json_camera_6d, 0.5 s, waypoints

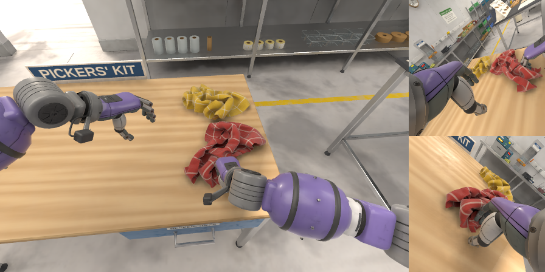R 57 142 610, 0 59 80, -15 -80 59, 43, tips 15 18 125, 21 76 125, 4 76 125, -12 76 122. L -175 -25 528, 11 50 86, -64 70 -33, 60, tips 15 -9 124, 21 -84 126, 4 -85 125, -13 -84 121. Base. Head -5 52. Camera 1384, 0 -62 -79
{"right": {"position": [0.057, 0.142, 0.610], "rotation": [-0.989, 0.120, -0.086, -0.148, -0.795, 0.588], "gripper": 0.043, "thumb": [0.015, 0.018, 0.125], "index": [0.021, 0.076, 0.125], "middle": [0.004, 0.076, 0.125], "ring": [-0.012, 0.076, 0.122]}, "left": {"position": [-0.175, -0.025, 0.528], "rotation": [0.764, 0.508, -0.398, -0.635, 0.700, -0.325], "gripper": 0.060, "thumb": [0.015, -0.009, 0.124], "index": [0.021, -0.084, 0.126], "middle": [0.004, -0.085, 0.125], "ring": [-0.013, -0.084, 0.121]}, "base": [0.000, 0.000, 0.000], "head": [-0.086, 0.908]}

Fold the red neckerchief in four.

{"right": {"position": [0.058, 0.142, 0.613], "rotation": [-0.989, 0.121, -0.086, -0.148, -0.790, 0.595], "gripper": 0.025, "thumb": [0.015, 0.028, 0.125], "index": [0.021, 0.067, 0.125], "middle": [0.004, 0.066, 0.125], "ring": [-0.012, 0.066, 0.122]}, "left": {"position": [-0.175, -0.025, 0.528], "rotation": [0.764, 0.508, -0.398, -0.635, 0.700, -0.326], "gripper": 0.060, "thumb": [0.015, -0.009, 0.124], "index": [0.021, -0.084, 0.126], "middle": [0.004, -0.084, 0.125], "ring": [-0.013, -0.085, 0.121]}, "base": [0.000, 0.000, 0.000], "head": [-0.089, 0.906]}
